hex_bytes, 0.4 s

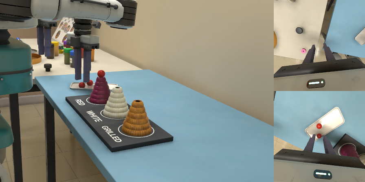R -190 315 1180, 0 100 0, 77 1 -64, 36. L -388 267 1389, 0 100 0, 75 0 -67, 37. Camera 361, 2 29 96, 100 -5 0

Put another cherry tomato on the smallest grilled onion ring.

8067FC888800800800B88800800800800800800B59
